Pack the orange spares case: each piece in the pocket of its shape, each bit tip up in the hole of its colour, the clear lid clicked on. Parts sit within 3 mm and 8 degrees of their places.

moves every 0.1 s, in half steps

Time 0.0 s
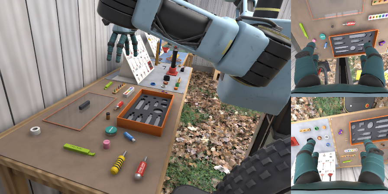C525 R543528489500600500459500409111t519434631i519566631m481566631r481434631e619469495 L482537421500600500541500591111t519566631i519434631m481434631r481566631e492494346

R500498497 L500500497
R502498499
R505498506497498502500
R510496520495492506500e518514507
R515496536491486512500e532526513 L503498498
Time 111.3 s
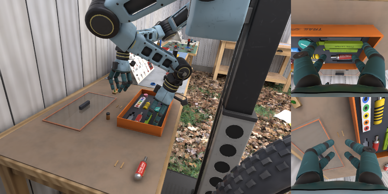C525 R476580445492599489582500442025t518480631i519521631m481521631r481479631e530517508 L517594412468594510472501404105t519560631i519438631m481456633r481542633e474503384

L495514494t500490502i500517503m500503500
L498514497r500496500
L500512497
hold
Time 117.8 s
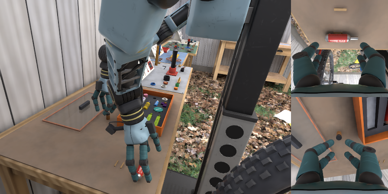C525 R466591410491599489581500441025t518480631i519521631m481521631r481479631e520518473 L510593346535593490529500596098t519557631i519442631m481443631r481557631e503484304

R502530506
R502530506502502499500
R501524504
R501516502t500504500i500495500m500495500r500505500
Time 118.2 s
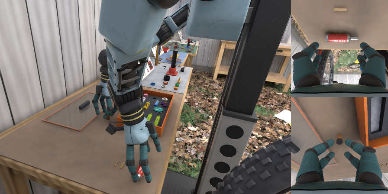C525 R466596411492599489581500441025t518480631i519521631m481521631r481479631e521519471 L510594346535593490529500596098t519557631i519442631m481443631r481557631e503484304

R503508500500500500500
Rt500504500m500495500r500505500
Rt500504500i500495500m500495500r500505500
Rt500504500i500495500m500495500r500505500
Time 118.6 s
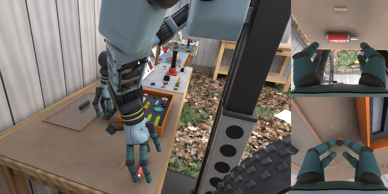C525 R466597411492599489581500441015t518484631i519516631m481516631r481484631e521519470 L510594346535593490529500596098t519557631i519442631m481443631r481557631e503484304

Rt500504500m500495500r500505500
R504496502t500499500i500501500m500495500r500505500
R508480507m500495500r500505500
R516462515498498501500m500495500r500505500
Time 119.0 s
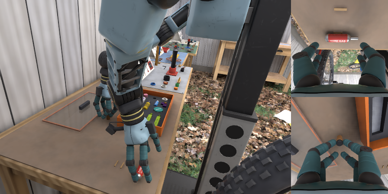C525 R467596411492599489581500441015t518485631i519516631m481510631r481490631e521519471 L510594346535593490529500596098t519557631i519442631m481443631r481557631e503484304

R533438533498494501500m500495500r500505500
R553422553500490500500t500501499i500498499m500498499r500501499
R577424575500486500500t500505498i500492497m500494497r500505497
R596438593502482499500t500504500i500495500m500497500r500503500
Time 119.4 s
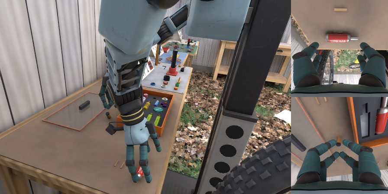C525 R473586417491599488583501444012t518486630i519514630m481507631r481493631e522520485 L510594346535593490529500596098t519557631i519442631m481443631r481557631e503484304

R612462608500478497500
R624482620500476497500t500502501i500498501
R633500625500476497500t500503501i500497501
R635510628500474497500t500504500i500496500
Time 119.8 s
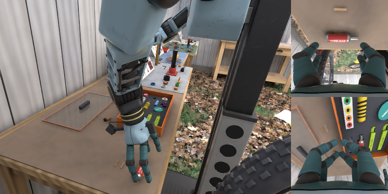C525 R490582434492599488589501454004t518490631i519510631m481507632r481493632e532520507 L510594346535593490529500596098t519557631i519442631m481443631r481557631e503484304

R634520627500476497500t500505500i500495500
R628526622500476497500i500497500r500503499
R617530607500478497500t500503499i500495498m500492497r500508497
R601530594500480497500t500504498i500493497m500490496r500510496
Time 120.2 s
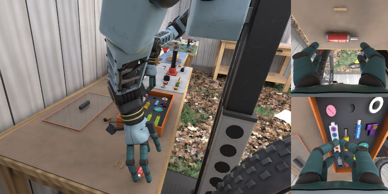C525 R509585453494599487594501465000t518493631i519507631m481506632r481494632e549515525 L510594346535593490529500596098t519557631i519442631m481443631r481557631e503484304

R580526572500486497500t500503499i500495498m500492497r500508497
R557520552502490499500i500495498
R534512532t500502499
Rm500493497r500507497
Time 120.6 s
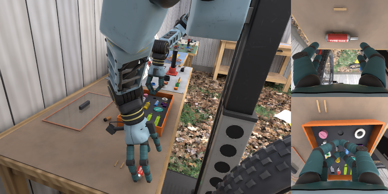C525 R519589463496599487596500472000t518494631i519506631m481506632r481494632e559511532 L510593346535593490529500596098t519557631i519442631m481443631r481557631e503484304

R508502507r500506497
Rm500494497
hold
hold
R493498490500502500500i500496498m500495497r500505497
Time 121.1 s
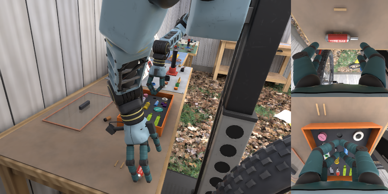C525 R520589463496599487596500472000t518493631i519506631m481506632r481494632e560511532 L510594346535593490529500596098t519557631i519442631m481443631r481557631e503484304

R479496479500504500500t500498500i500500499m500500498r500500498
R457492457500508500500t500491500i500509500m500509499r500491499e450522470
R436488436500512500500t500487500i500514500m500515499r500485499e429530453
R415486414500516500500t500488500m500514500r500486500e409538433
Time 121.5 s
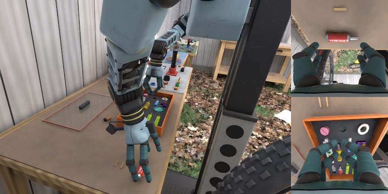C525 R515588459496599487595500469010t518486631i519512631m481513631r481488631e554513529 L510593346535593490529500596098t519557631i519442631m481443631r481557631e503484304

R396484396498520501500t500493500
R382486381498522501500i500504500m500504500
R373488373498524501500r500499500
R371492370498524501500
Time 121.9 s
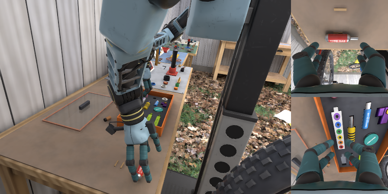C525 R498587442495599488591499459025t518479631i519520631m481521631r481479631e539520514 L510594346535593490529500596098t519557631i519442631m481443631r481557631e503484304

R371492370498524501500
R377494375500524503500m500499500r500501500
R387496385500522503500
R404506400500520503500
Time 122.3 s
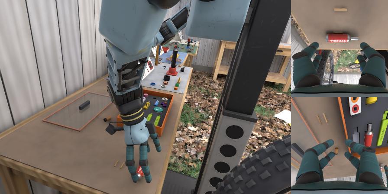C525 R478586422494599488585499448025t518479631i519521631m481521631r481479631e525521491 L510594346535593490529500596098t519557631i519442631m481443631r481557631e503484304

R421516419500516503500
R446524446
R467524467
R485518486
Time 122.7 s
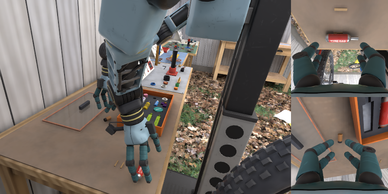C525 R467589412494599489582499442025t518479631i519521631m481521631r481479631e520518475 L510594346535593490529500596098t519557631i519442631m481443631r481557631e503484304

R495512496500502503500
hold
hold
hold
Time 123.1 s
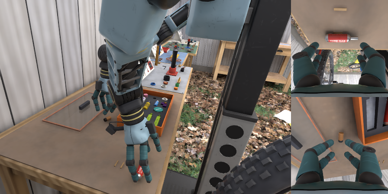C525 R466591411493599489581500442025t518479631i519521631m481521631r481479631e520518473 L510594346535593490529500596098t519557631i519442631m481443631r481557631e503484304

hold
R507494512 L499488506499496498500t500488500i500512500m500511500r500488500
R511488527 L494478515498492497500
R520478553 L477472535497480492500t500489500i500512500m500511500r500488500
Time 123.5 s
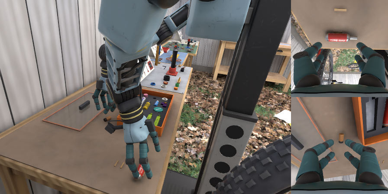C525 R467590413492599489581500442025t518479631i519521631m481521631r481479631e521519475 L510592347536593490526500596079t519547631i519452631m481451632r481548631e503483303

R529470578 L461476557498468487500t500489500i500512500m500510500r500488500
R539468604 L439484582498454481500t500488500i500512500m500511500r500488500
R543468623 L421492605499442476500t500489500i500512500m500511500r500488500e427532553
R548476637 L407496626501430472500t500488500i500512500m500511500r500488500
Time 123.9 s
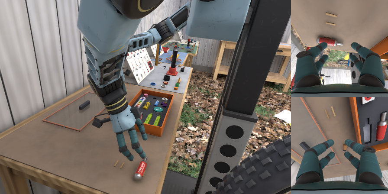C525 R472585428492599489581500442025t518479631i519521631m481521631r481479631e524520491 L501590359546589499503500600053t519534631i519464631m481462632r481535631e497486308

R553484646 L397498639503422468500t500488500i500512500m500511500r500488500
R554492647 L392502645507416467500t500488500i500512500m500512500r500488500
R554496644 L388506650510414467500t500494500i500507500m500512500r500495500
R550498632 L391512648514414469500t500496500i500506500m500506500r500495500
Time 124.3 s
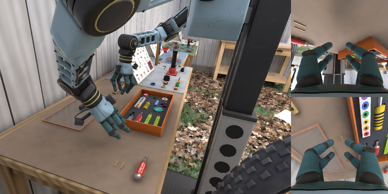C525 R480584450492599488581500441025t518479631i519521631m481521631r481479631e534519510 L484590381557579523461501592030t519522631i519476631m481475632r481525631e485494319

R546500616 L398516640517418472500i500501500r500499500
R535500592 L407520626519424478500t500495498i500506498m500505498r500493498
R525500566 L419522609519434483500t500499500i500502500m500503500r500497500
R516500541 L437520583516448488500
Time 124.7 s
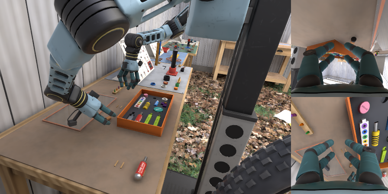C525 R485584464492599489581500442025t518479631i519521631m481521631r481479631e543515522 L470593401552568551429501571023t519519631i519480631m481479631r481520631e481503331

L456516558511462492500
R505498506500500500500 L475510534508476497500
hold
R503498500
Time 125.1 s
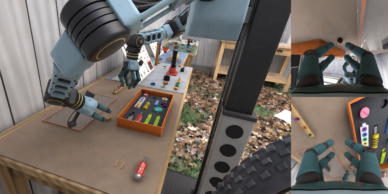C525 R485584465492599489581500442025t518479631i519521631m481521631r481479631e544515523 L465594407547564561421500561025t519521631i519479631m481479632r481521631e481507335

hold
hold
L505504504500502500500
L507508510500504500500
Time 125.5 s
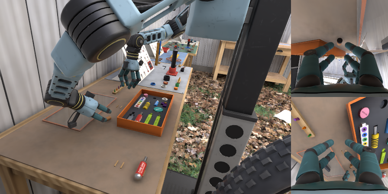C525 R485584465492599489581500442025t518479631i519521631m481521631r481479631e544515523 L465595407547564561421500561025t519521631i519479631m481479632r481521631e481507335

L512514516500506500500
L515518519
L515520519
L515518516
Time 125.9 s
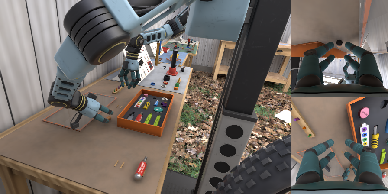C525 R485584465492599489581500442025t518479631i519521631m481521631r481479631e544515523 L467597410548564560422500563025t519521631i519479631m481479632r481521631e481509337

L511512512
L508508507
hold
Lt500494500i500505500m500506500r500495500
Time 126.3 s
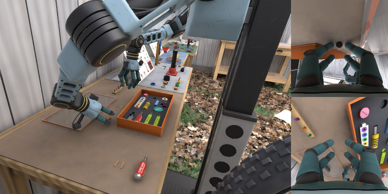C525 R485584465492599489581500442025t518479631i519521631m481521631r481479631e544515523 L468599411548564560422500563024t519520631i519479631m481479632r481521631e481511339

L504500502
Lt500494500i500505500m500506500r500495500
Lt500494500i500506500m500507500r500495500
Lt500495500i500505500r500495500
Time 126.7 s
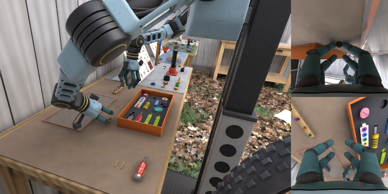C525 R485584465492599489581500442025t518479631i519521631m481521631r481479631e544515523 L468599411548564560422500563013t518514632i519484632m481487632r481515631e481511339

Lt500498499i500501499m500502499
Lt500496498i500506497m500505497r500496498
L503494500497500502500t500495498i500508497m500506497r500495498
L504486502492500503500i500509497r500495498
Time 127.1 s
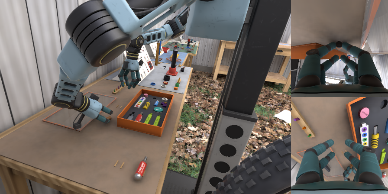C525 R485584465492599489581500442025t518479631i519521631m481521631r481479631e544515523 L468598411548565559422500563011t518513631i519485631m481492629r481510630e481510339

L505480506483496508500i500507498m500503499r500498499
L506478511472492513500i500506498m500501500e476454491
L506478518459488521500
L507480522448484527500
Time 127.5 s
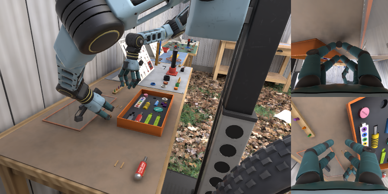C525 R485584465492599489581500442025t518479631i519521631m481521631r481479631e544515523 L469596413540577550419504559011t518513631i519485631m481494629r481509629e478504337

L511482527437482533500
L510486530431480535500
L510490530425478540500i500507498r500499500e447438608
L506496528421476542500t500495498i500508497m500501499r500498499e459462631
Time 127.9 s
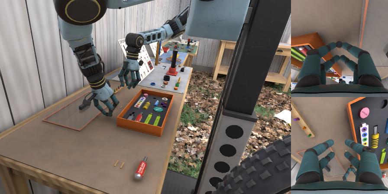C525 R485584465492599489581500442025t518479631i519521631m481521631r481479631e544515523 L470595416522595521413509548011t518513631i519485631m481494629r481509629e470493346

L502500529419476546500
L499506528421476545500
L499510526427476543500i500508498
L500512523432480539500
